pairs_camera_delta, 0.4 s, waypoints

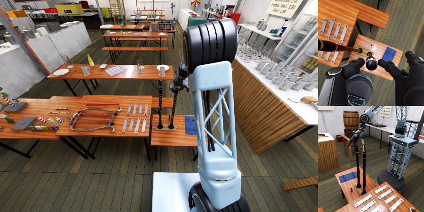R 157 -143 998, -9 42 90, 96 -21 19, 37, tips 0 -30 175, 30 101 173, 0 30 177, -30 100 173. Base. Camera 1207, 0 -70 -71

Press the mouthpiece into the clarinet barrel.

position x=+1 y=-6 z=-11 grip=+14 thumb thumb_x=+0 thumb_y=-8 thumb_z=+0 index index_x=+0 index_y=+22 index_z=-15 middle middle_x=+0 middle_y=+7 middle_z=+0 ring ring_x=+0 ring_y=+23 ring_z=-15 | base forward=+0 left=+0 turn_left=+0.0
